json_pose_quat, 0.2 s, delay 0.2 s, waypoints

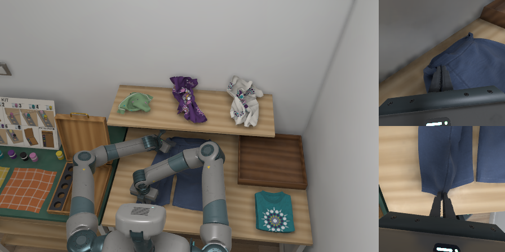R 435 106 38, 0 0 -100, -24 -97 0, 7. L 838 28 37, 57 -40 -72, -56 -83 2, 4. Base. Camera -360 -208 1637, 64 7 -76, 10 -99 -1
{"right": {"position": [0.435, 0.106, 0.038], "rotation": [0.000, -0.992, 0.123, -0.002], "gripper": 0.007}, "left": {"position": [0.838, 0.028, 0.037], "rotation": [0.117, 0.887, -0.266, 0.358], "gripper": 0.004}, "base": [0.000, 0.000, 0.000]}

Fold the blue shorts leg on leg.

{"right": {"position": [0.435, 0.100, 0.078], "rotation": [-0.001, -0.992, 0.124, 0.000], "gripper": 0.006}, "left": {"position": [0.838, 0.026, 0.057], "rotation": [0.133, 0.882, -0.240, 0.383], "gripper": 0.000}}
